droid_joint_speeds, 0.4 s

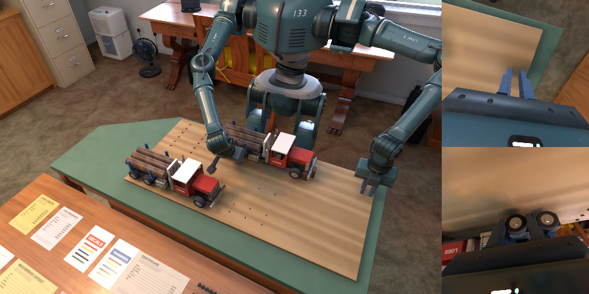R joints 72 -2 -100 39 -74 95 39, 450 -25 49, -53 -1 -85, 2 -100 0, 43. L joints 86 74 -123 98 -97 54 -154, 373 433 24, 0 0 -100, -1 100 0, 16. Torso joints 502. Base. Camera 1116 342 845, -61 -39 -69, -49 87 -6

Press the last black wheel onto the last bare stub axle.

[0.04, 0.10, -0.10, 0.25, 0.10, -0.09, 0.12, 0.71, 0.00, 0.00, 0.00, 0.00, 0.00, 0.00, 0.00, 0.86, -0.001, 0.000, 0.000, 0.000]
